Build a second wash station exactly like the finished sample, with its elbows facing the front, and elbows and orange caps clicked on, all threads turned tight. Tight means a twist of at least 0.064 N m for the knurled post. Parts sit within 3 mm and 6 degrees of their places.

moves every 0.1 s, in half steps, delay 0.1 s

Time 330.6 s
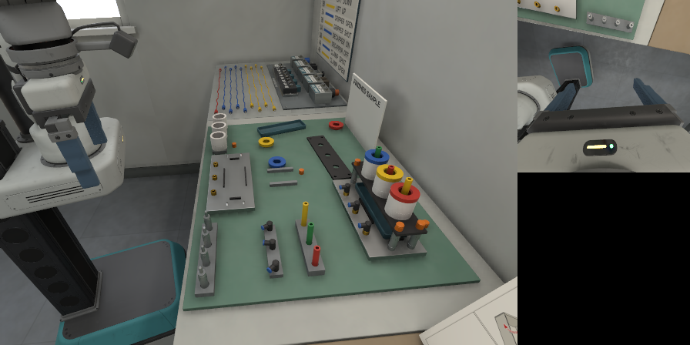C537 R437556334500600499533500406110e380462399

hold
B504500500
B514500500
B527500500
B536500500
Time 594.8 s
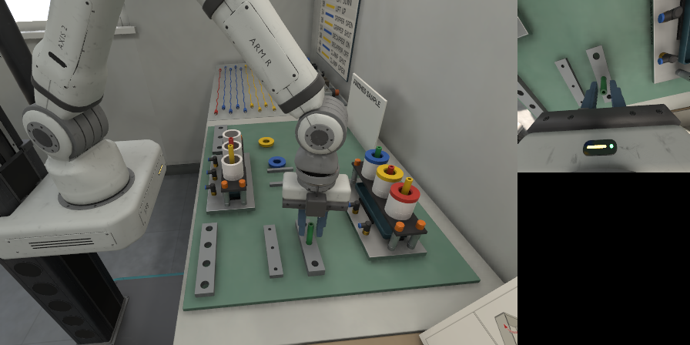C537 R521606341501600500599499489018e458480359

hold
hold
R498486501
R498464501
R491442515
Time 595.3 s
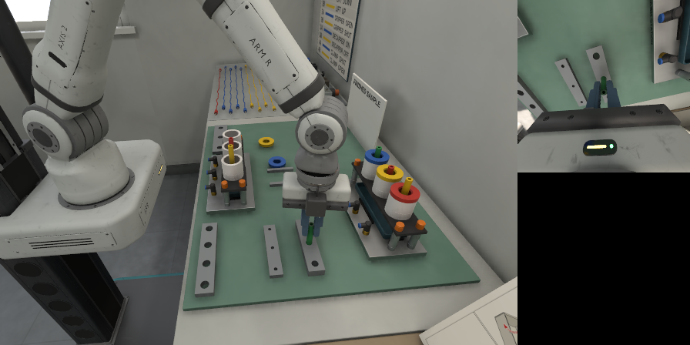C537 R521605341500600500599500489011e458479359

R477428539
R459432565
R449444584
R442458594
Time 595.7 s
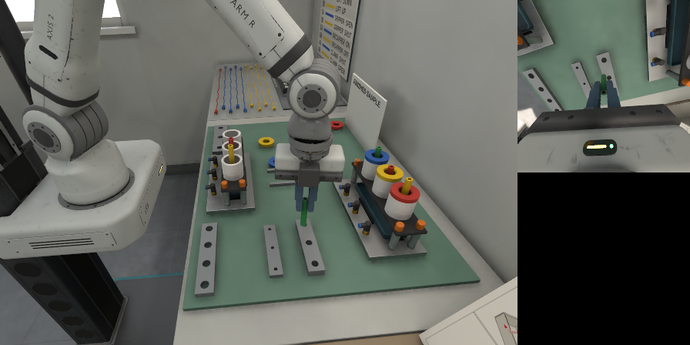C537 R517593348501600500599499489011e448472364

R441464597
R441464597
R441464597
R441464597
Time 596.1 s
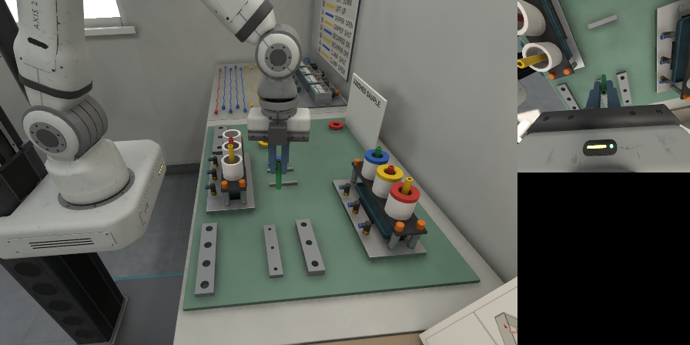C537 R505584367501600499599499489011e433465373

R441464597
R441464597
R443464598
R443464598
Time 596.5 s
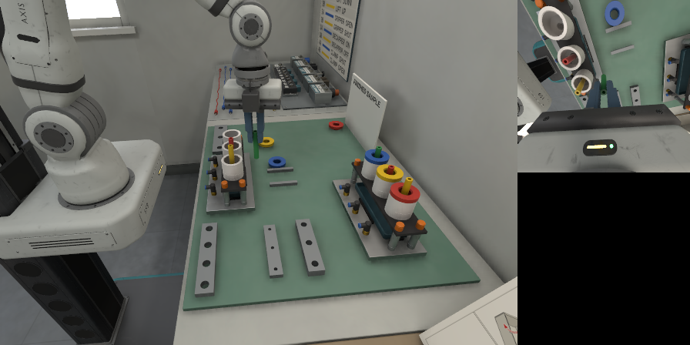C537 R493577387501600499599499489011e419461378

R441464597
R446474590
R455496576
R471524553
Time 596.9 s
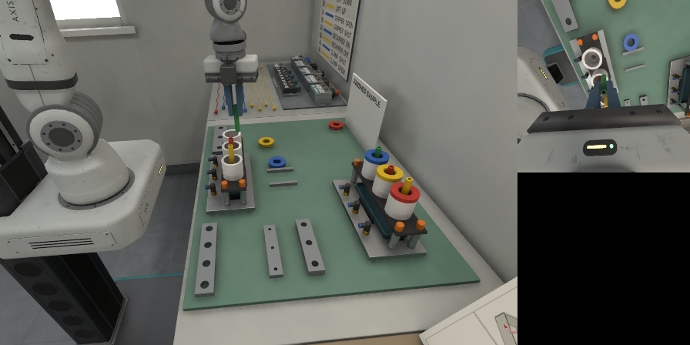C537 R482570406501600499599499489011e408460379

R485550527
R497558510501500502500
R498552501
R500534500
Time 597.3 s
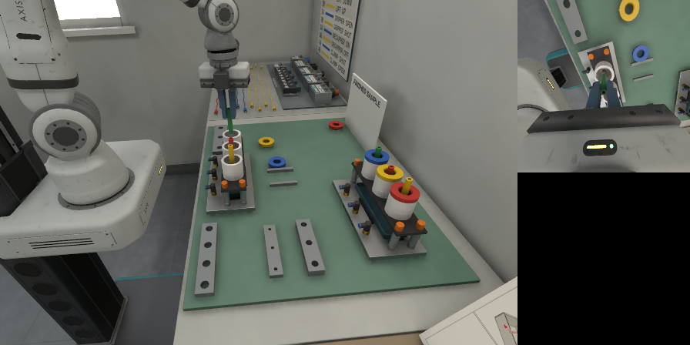C537 R477578413500600499599500489011e412460382

R500516500
hold
hold
hold
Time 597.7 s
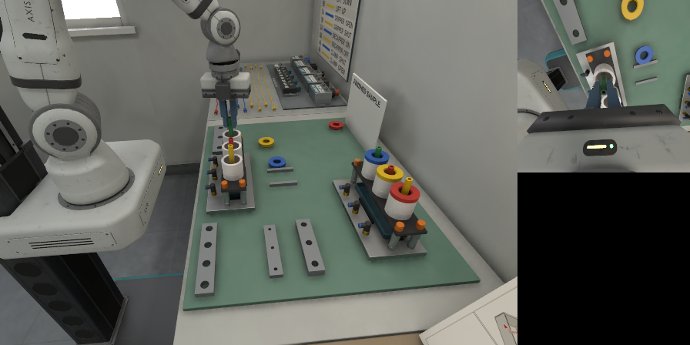C537 R478583414500600500599500489011e416461383

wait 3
R500502500
R499506498
R499510498
R500512500
R500512500
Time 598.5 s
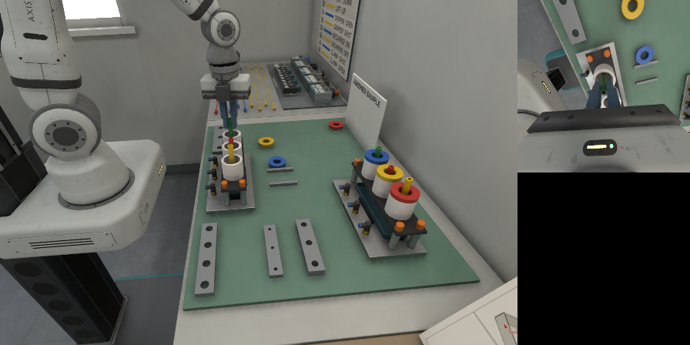C537 R477584413500600500599500489011e416461384

R500512500
R500514500
R500512500
R500510500
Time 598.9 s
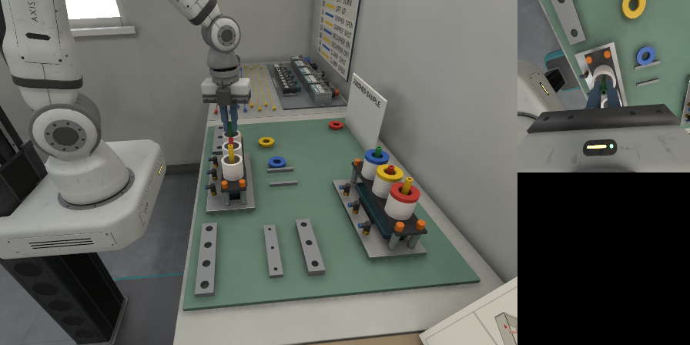C537 R477586413500600500599500489011e418461385

hold
hold
R500502500500500500508
hold
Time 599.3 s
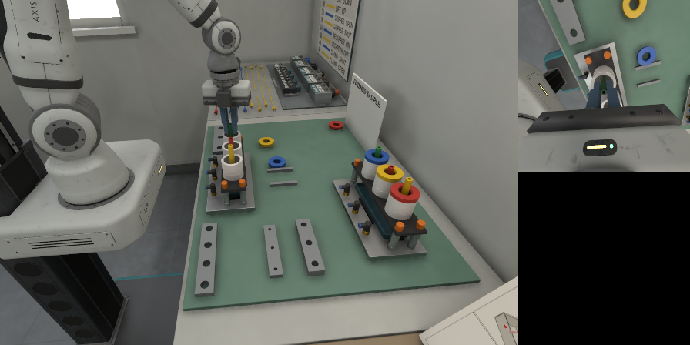C537 R477587413500600500599500489011e419461385

hold
hold
R500496500
R500478500
R501456502
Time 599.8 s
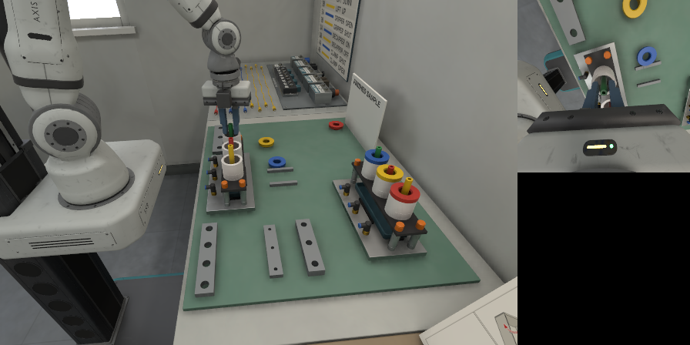C537 R477588413500600500599500489019e419462385

R506436508
R514434522
R529482541
R543538558500500500540
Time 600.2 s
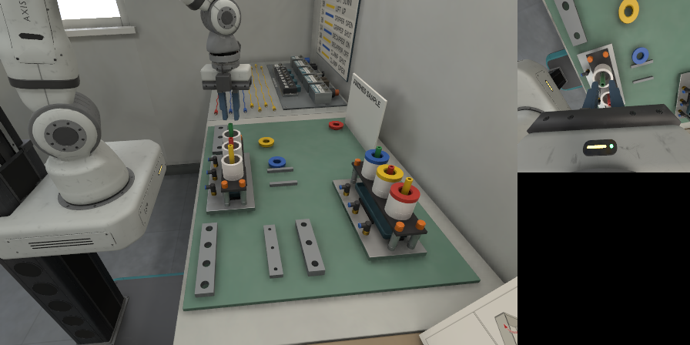C537 R479577415501600500599499489019e413460382

R553574568500500500540
R553578570500500500540
R549576569500500500540
R550576567502500499537
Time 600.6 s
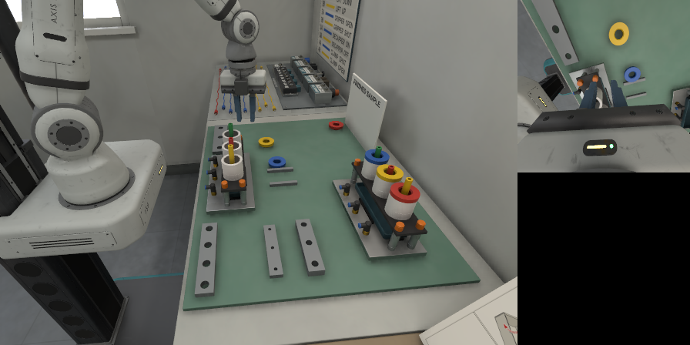C537 R488587428500600500599500489030e429465393

R550574567
R545570561
R535554548
R525536531
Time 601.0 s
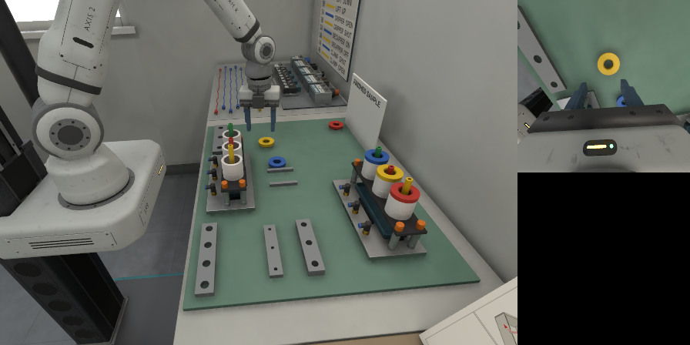C537 R498602441500600500599500489066e445475406

R512514516
hold
R500500500500500500500
hold
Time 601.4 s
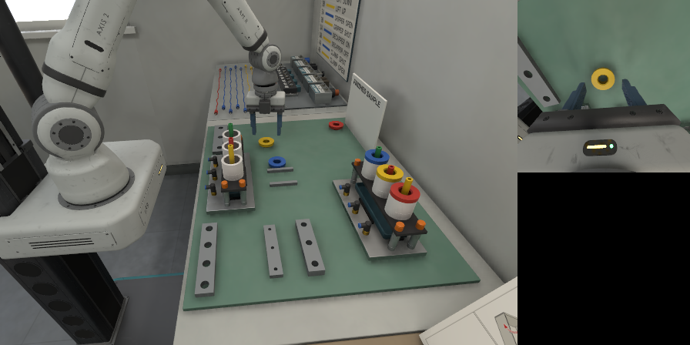C537 R501607446501600500599499489067e450479409

hold
hold
R497518500
R497536500
R497544500
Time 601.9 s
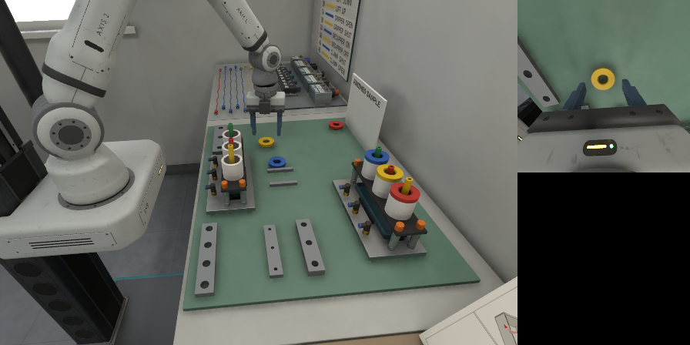C537 R501608445501600500599499489067e450479410

R500534500
R499520498
R500508500
hold
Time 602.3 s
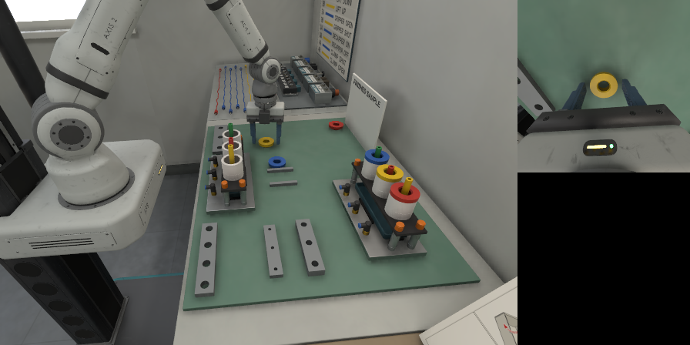C537 R501615445500600500599500489067e454483412

R500500500500500500477
hold
hold
hold
